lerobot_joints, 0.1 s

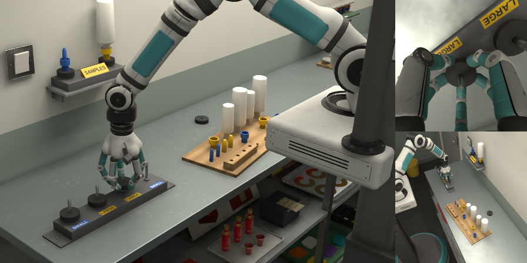R joints -34 52 93 0 35 34, 531 321 64, 0 0 -100, 100 1 0, 43, tips 0 -29 146, 25 -8 146, 16 24 146, -17 24 146, -27 -9 146. Torso joints 820. Base. Camera -490 1265 865, 57 -70 -42, -76 -64 4
{"j1.pos": -34.2, "j2.pos": 51.8, "j3.pos": 92.9, "j4.pos": -0.1, "j5.pos": 35.1, "j6.pos": 34.0, "grip.pos": 27, "thumb_x.pos": 0.0, "thumb_y.pos": -28.6, "thumb_z.pos": 146.0, "index_x.pos": 25.4, "index_y.pos": -8.2, "index_z.pos": 146.1, "middle_x.pos": 16.4, "middle_y.pos": 24.3, "middle_z.pos": 145.8, "ring_x.pos": -17.2, "ring_y.pos": 24.4, "ring_z.pos": 145.5, "little_x.pos": -27.2, "little_y.pos": -8.6, "little_z.pos": 145.6, "t1.pos": 819.6, "forward.pos": 0.0, "left.pos": 0.0, "turn_left.pos": 0.0}

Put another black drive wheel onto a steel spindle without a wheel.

{"j1.pos": -34.2, "j2.pos": 52.4, "j3.pos": 92.7, "j4.pos": -0.1, "j5.pos": 34.6, "j6.pos": 34.0, "grip.pos": 17, "thumb_x.pos": 0.0, "thumb_y.pos": -7.7, "thumb_z.pos": 135.1, "index_x.pos": -3.5, "index_y.pos": 1.9, "index_z.pos": 128.1, "middle_x.pos": 2.2, "middle_y.pos": -1.6, "middle_z.pos": 129.8, "ring_x.pos": -3.2, "ring_y.pos": 1.4, "ring_z.pos": 131.5, "little_x.pos": -2.1, "little_y.pos": 1.3, "little_z.pos": 130.6, "t1.pos": 819.6, "forward.pos": 0.0, "left.pos": 0.0, "turn_left.pos": 0.0}
